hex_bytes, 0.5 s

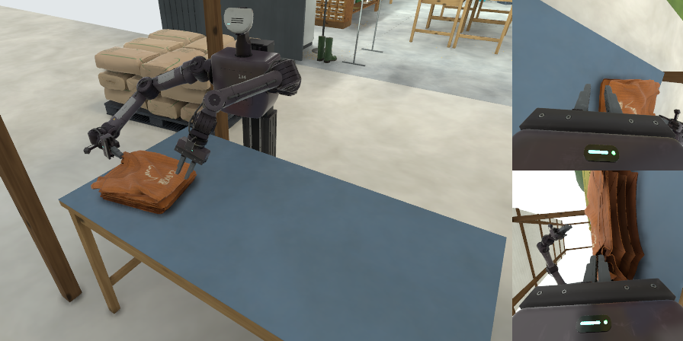R -636 873 1397, 75 11 -65, -9 99 8, 3. L -271 732 1047, -44 88 -16, -87 -37 33, 25. Base. Camera 962, -1 57 82, 100 1 0

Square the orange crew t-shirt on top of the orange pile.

8B27C682E8487C97FCFF2800800800800800800C4A800800800
